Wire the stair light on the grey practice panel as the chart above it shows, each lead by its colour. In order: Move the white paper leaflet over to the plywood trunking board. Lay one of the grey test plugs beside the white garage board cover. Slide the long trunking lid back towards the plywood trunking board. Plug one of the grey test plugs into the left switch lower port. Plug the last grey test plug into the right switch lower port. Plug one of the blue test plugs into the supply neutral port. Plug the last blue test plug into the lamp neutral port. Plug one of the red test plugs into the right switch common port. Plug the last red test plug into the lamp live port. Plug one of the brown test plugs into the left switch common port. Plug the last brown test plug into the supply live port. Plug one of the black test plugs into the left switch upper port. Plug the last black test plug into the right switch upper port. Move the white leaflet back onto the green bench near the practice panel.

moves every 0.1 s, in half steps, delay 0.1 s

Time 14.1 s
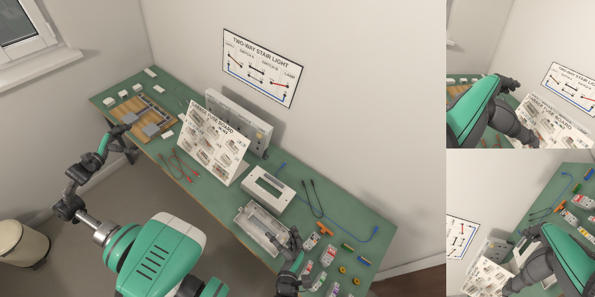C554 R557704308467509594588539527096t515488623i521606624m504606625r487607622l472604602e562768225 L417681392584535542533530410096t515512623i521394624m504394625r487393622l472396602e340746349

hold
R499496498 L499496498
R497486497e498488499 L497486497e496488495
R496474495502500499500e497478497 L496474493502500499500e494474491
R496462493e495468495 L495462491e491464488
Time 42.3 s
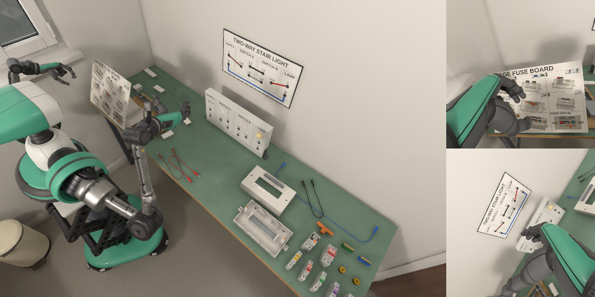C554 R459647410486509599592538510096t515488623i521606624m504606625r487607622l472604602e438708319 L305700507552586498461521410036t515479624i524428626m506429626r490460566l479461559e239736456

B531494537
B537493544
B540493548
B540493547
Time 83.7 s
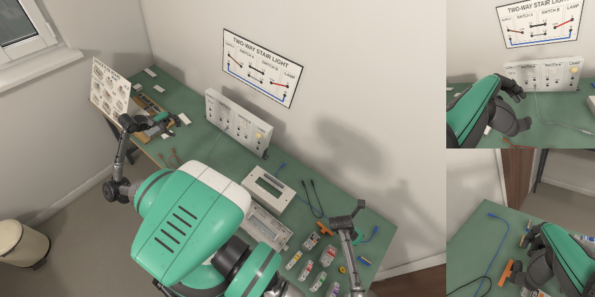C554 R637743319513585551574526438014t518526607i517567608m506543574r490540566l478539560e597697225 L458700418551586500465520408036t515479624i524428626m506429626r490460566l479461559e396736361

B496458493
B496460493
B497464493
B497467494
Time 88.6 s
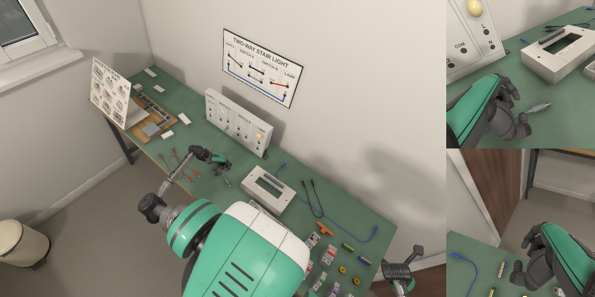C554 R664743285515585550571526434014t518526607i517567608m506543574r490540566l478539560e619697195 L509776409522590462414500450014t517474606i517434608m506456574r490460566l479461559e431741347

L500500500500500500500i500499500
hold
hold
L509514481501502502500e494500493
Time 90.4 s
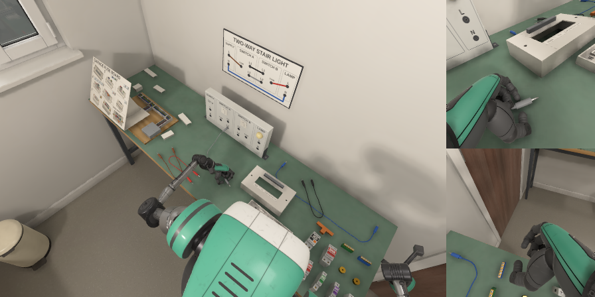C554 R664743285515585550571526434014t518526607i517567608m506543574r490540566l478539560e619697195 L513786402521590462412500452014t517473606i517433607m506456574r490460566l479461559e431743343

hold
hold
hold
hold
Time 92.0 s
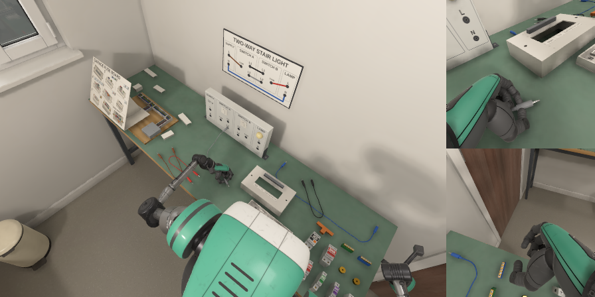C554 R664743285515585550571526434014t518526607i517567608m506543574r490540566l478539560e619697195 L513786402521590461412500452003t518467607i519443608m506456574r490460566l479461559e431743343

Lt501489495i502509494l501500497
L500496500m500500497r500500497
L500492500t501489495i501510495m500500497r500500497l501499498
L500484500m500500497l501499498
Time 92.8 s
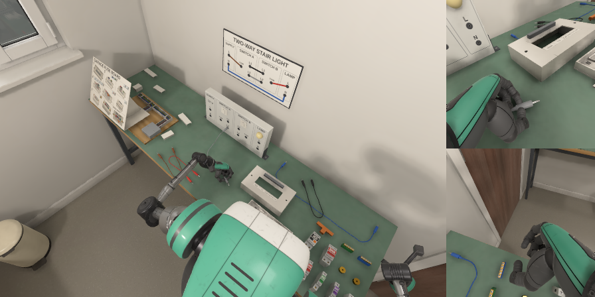C554 R664743285515585550571526434014t518526607i517567608m506543574r490540566l478539560e619697195 L513780402521590462412500452000t517465606i519445608m506456566r490460559l479460554e430742344

L499486498m500499497l500499498
hold
Lr499499499
hold
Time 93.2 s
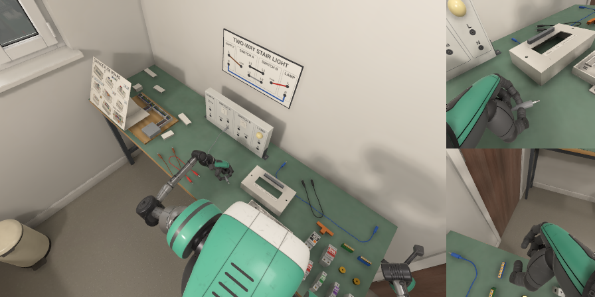C554 R664743285515585550571526434014t518526607i517567608m506543574r490540566l478539560e619697195 L513778401521590461412500452000t517465606i519445608m506455563r490459557l478459551e430741344

L505492509500496500500
L511480524499490502500r500499499l500499499
L517474539497478505500
L521480548496466507500
L524488551492456508500
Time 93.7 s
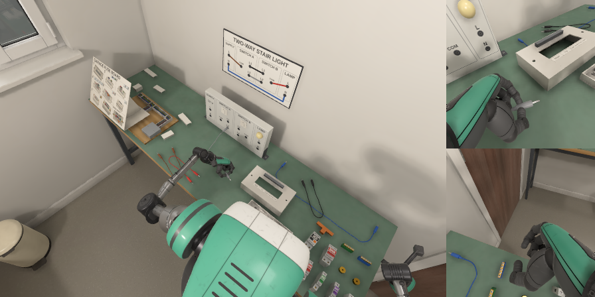C554 R664743285515585550571526434014t518526607i517567608m506543574r490540566l478539560e619697195 L515774406522590462416498445001t517465606i519445608m506455563r490458556l478458551e431740347

L522492552492452508500
L520494551492450508500
L519496549490448509500
L519498547488448508500
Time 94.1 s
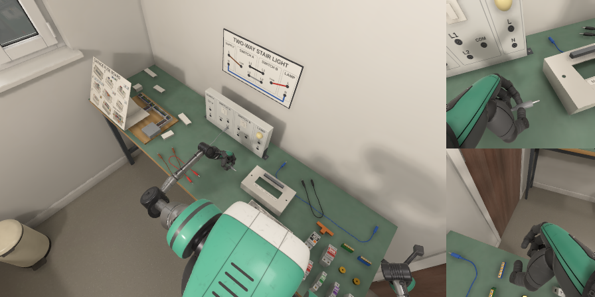C554 R664743285515585550571526434014t518526607i517567608m506543574r490540566l478539560e619697195 L520773417529589465440489421000t517465606i519445608m506455563r490458556l478458550e433738353

L518498543487448506500
L516500543489448505500
L514500544488448503500
L513498542486448502500
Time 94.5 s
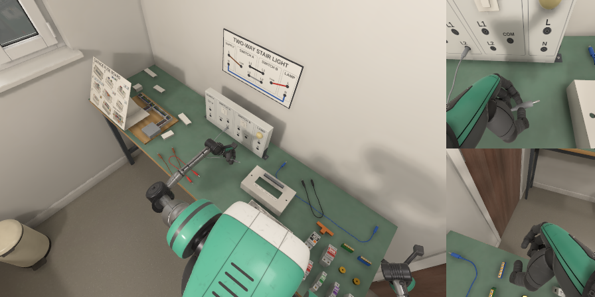C554 R664743285515585550571526434014t518526607i517567608m506543574r490540566l478539560e619697195 L524772428538588470479477405000t517465606i519445608m506455563r490458556l478458550e441737360

L512498542486448502500
L510500543487448499500
L508500544487448499500
L504500545487450497500
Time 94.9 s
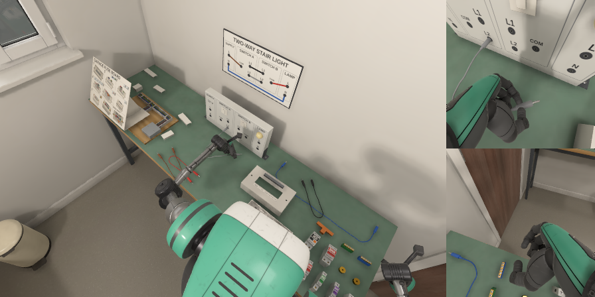C554 R664743285515585550571526434014t518526607i517567608m506543574r490540566l478539560e619697195 L527772438548585478516467407000t517465606i519445608m506455563r490458556l478458550e450739365

L497498549488450495500
L485500545488448495500
L472498541488448495500
L459500534490452492500
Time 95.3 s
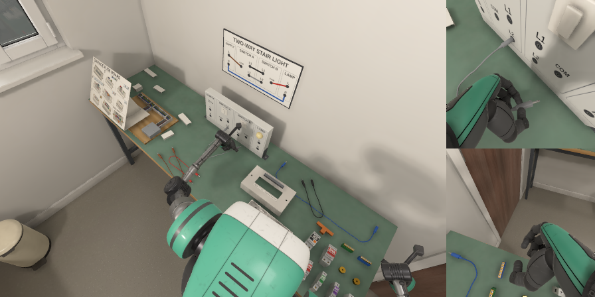C554 R664743285515585550571526434014t518526607i517567608m506543574r490540566l478539560e619697195 L525772449557581490547457423000t517465606i519445608m506455563r490458556l478458550e457740368

L452502528492456492500
L462506527495466495500
L488508530495480497500
L507508525498492499500
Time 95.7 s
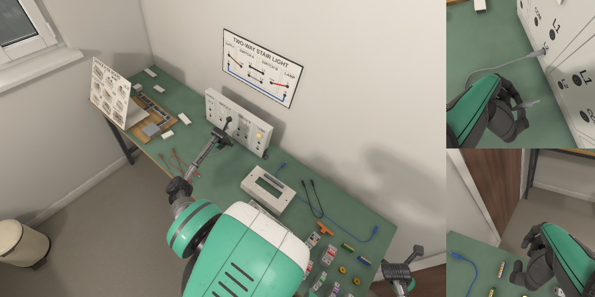C554 R664743285515585550571526434014t518526607i517567608m506543574r490540566l478539560e619697195 L517772456562578503564451442000t517465606i519445608m506455563r490458556l478458550e459740369

L508504512
hold
hold
hold
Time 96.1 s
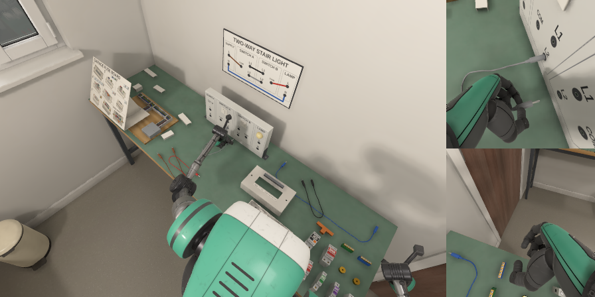C554 R665743285515585550571526434014t518526607i517567608m506543574r490540566l478539560e619697195 L518773458563578503565450443000t517465606i519445608m506455563r490458556l478458550e461740370

L500500500
L506500507
L516496514
L522494521
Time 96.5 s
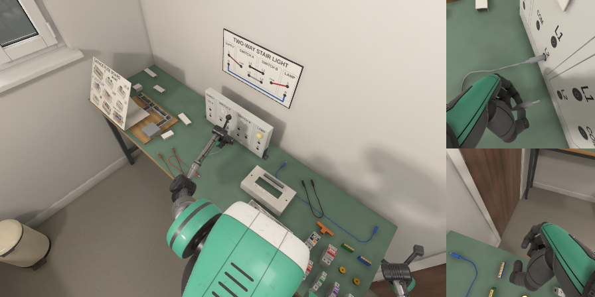C554 R664743285515585550571526434014t518526607i517567608m506543574r490540566l478539560e619697195 L519773459563578504565450443000t517465606i519445608m506455563r490458556l478458550e462740370

L523494523499500502500
L520496519
L516496514
L511498509
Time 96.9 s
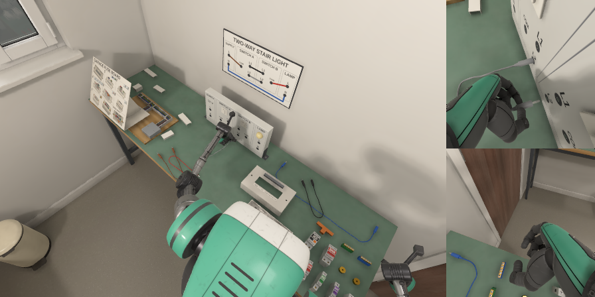C554 R664743285515585550571526434014t518526607i517567608m506543574r490540566l478539560e619697195 L523772463562578503566450444000t517465606i519445608m506455563r490458556l478458550e469737373

L506498509
L506500507
L506500507
L505500505
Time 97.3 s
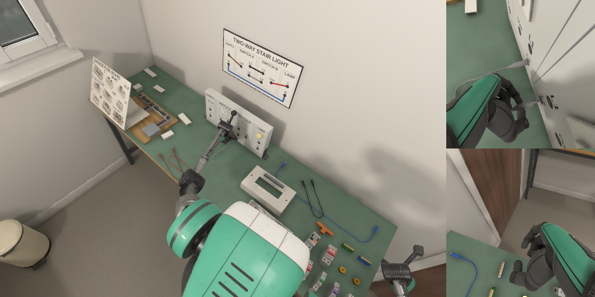C554 R664743285515585550571526434014t518526607i517567608m506543574r490540566l478539560e619697195 L525772465562578503566450443000t517465606i519445608m506455563r490458556l478458550e472736375

L505500505
L505498503
L502498501
hold
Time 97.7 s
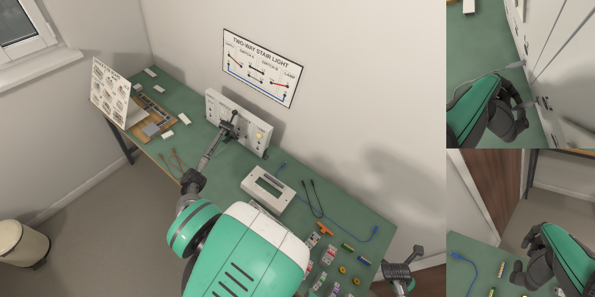C554 R664743285515585550571526434014t518526607i517567608m506543574r490540566l478539560e619697195 L526772466562579503566450444000t518465606i519445608m506455563r490458556l478458550e473735375

hold
L505500503t503483490i504516489m500500501r500500501l501500501
L508500508501500498500t504475483i506523481
L511500511r500499500
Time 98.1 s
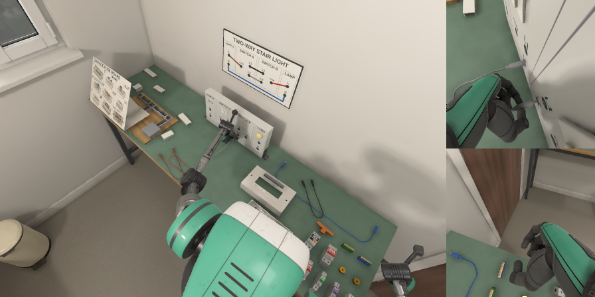C554 R664743285515585550571526434014t518526607i517567608m506543574r490540566l478539560e619697195 L527772467562578503566450444000t518465606i519445608m506455563r490458556l478458551e474735375

L511500511t504474482i506524480
L511500511502498499500m500500499
L512500513
L512500513
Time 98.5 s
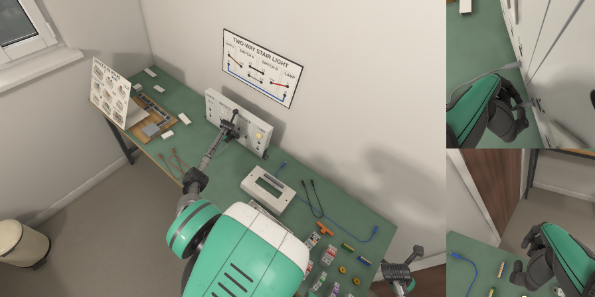C554 R664742285515585550571526434014t518526607i517567608m506543574r490540566l478539560e619697195 L528772468563578504566450444000t517465606i519444608m506455563r490457556l479458551e476734376

L511500511
L511500511
hold
hold
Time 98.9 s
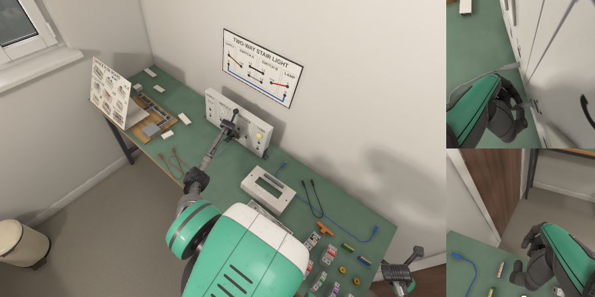C554 R664742285515585550571526434014t518526607i517567608m506543574r490540566l478539560e619697195 L528772469563578505566450444000t515464606i518444608m506455563r490457556l479458551e477733376

L511500509500502500500
hold
hold
L505500505
L500500500
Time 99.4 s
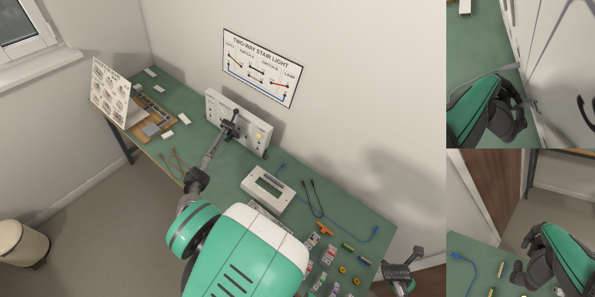C554 R664742285515585550571526434014t518526607i517567608m506543574r490540566l478539560e619697195 L528772469563578504566450443000t515464606i518444609m506455563r490457556l479458551e477733376

L497502497
hold
hold
L499500498
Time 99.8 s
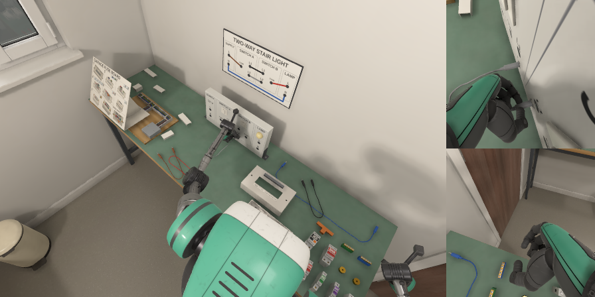C554 R664743285515585550571526434014t518526607i517567608m506543574r490540566l478539560e619697195 L528772469563578504565450443000t516464606i519444609m506455563r490457556l479458551e476734376

Lt504478485i505522483m500499499r500500499l500500499
Lt503482489i504519487m500499498r500499498l499499498
Lt502486492i503515490
Lt502488493i503513492
L498500499m500500501l501501501
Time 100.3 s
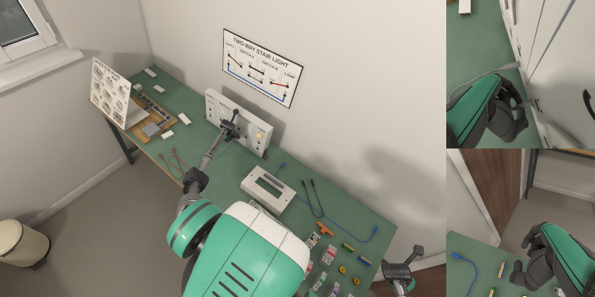C554 R664743285515585550571526434014t518526607i517567608m506543574r490540566l478539560e619697195 L528772468563578504565450443000t517465606i518444609m506454561r490456555l477457549e476734376

L496500499t501486492i503514491r500500501
hold
Lt502483490i504516489
Lt502481488i504519487r499501500
Lt503478486i505521485
Lt501488494i502511493
Lt500500499i500500499r501499500
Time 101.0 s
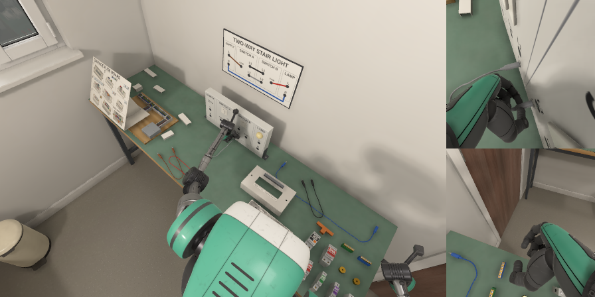C554 R664743285515585550571526434014t518526607i517567608m506543574r490540566l478539560e619697195 L528772468563578504565450443000t517465606i519445609m506454562r489457556l478458551e476734376

Lt500501500i499499500
Lt499502500i497499499
Lt499502500i499498500
Lt499503500i499497500
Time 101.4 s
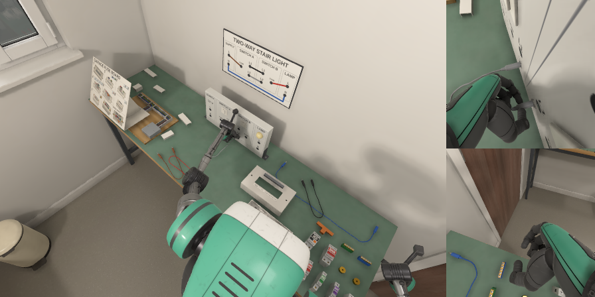C554 R664743285515585550571526434014t518526607i517567608m506543574r490540566l478539560e619697195 L528772468563578504566450443004t517467607i519442609m506454562r491456556l478458551e475734376

Lt499508500i498490499m500501504r500502503l500501503
Lt500508501m500502507
Lt500503500m500501508r500502506l501502506
Lm500501507r499501503l500501503
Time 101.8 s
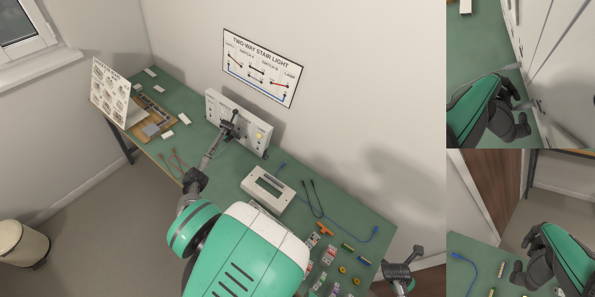C554 R664743285515585550571526434014t518526607i517567608m506543574r490540566l478539560e619697195 L528772468563578504566450443016t517475607i517433608m506456569r491458560l478460554e475734376

R505506509 L491490496m500500505
R513516525498500499500 L475472490m500500503r499500502l500500502
R522526544495500495500 L460452484502502501500r500500502e449498495
R530536558492500494500 L454436477509508504500m500500501r500500502
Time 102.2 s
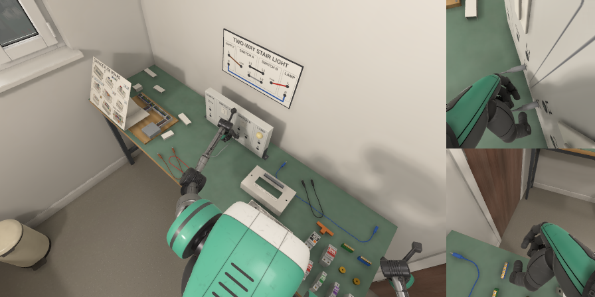C554 R667746290516586548571524434014t518526607i517567608m506543574r490540566l478539560e622701201 L523767466562578505566451442014t517474607i517432608m506456574r490459563l478460557e469734375

R535542569492500492500 L455422473516516506500r500500502l501500501
R538544572491500490500 L459412470519522509500r500500502l501500501
R541546574489498489500 L464408468523524510500i500501500
R541548576489500489500 L468408467527526509500r500501501l500501501
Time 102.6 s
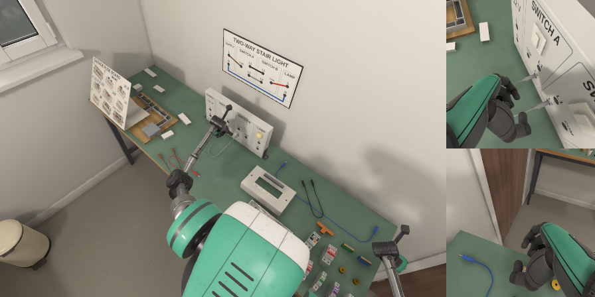C554 R675756305521588542573515433014t518526607i517567608m506543574r490540566l478539560e628711219 L514749460558581508559465428014t517474607i517432608m506457574r490459565l479460559e455733372

R539548576489500489500e511530594 L471410469527528507500r500501501
R539546576491500488500e505524596 L471410469529528507500
R538546571491500490500e497522590 L471412469530528504500
R533548561492500492500 L471412469530528502500
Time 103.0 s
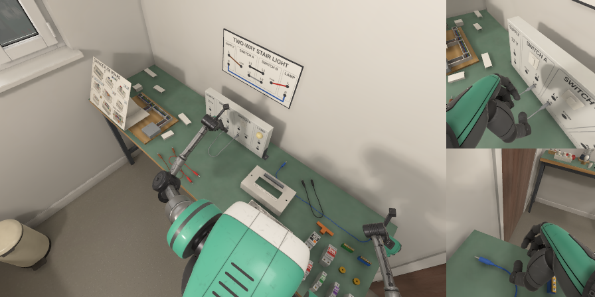C554 R683765319526590536574505432014t518526607i517567608m506543574r490540566l478539560e630715234 L508733454556582514547483413014t517474607i517433608m506457574r490460566l478461560e445730369

R525544545494500493500 L471412469529526500500
R516540527 L468412467527524499500
R508528512 L471414469524524498500
R503514503501500498500 L473418470522520498500
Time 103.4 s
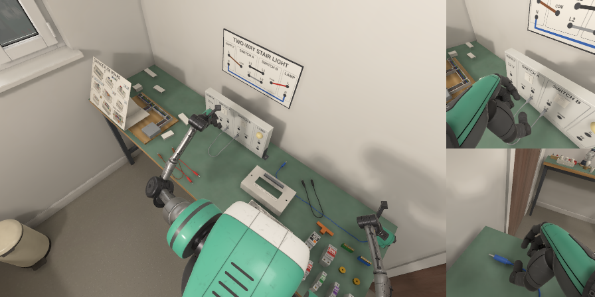C554 R687775327529590532574500432014t518526607i517567608m506543574r490540566l478539560e627720249 L502712447559578520527504404014t517474607i517433608m506457574r490460566l478461560e438731363

L477432475518516497500
L481448482512510499500
L489468489506506498500
L496486495
